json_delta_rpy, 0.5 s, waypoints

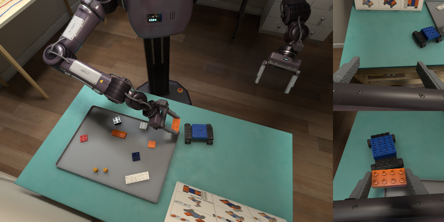R 539 -22 92, 28 68 -68, 93 -38 0, 62. L 493 391 200, 61 -46 -64, -61 -80 0, 110. Base. Camera 883 -130 807, -50 10 -86, 20 98 0

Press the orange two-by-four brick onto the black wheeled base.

{"right": {"position": {"x": 16.1, "y": 54.4, "z": -12.0}, "rotation": {"roll": -0.2, "pitch": 0.3, "yaw": 9.1}, "grip": 0.47}, "left": {"position": {"x": 0.1, "y": 0.4, "z": -0.3}}}
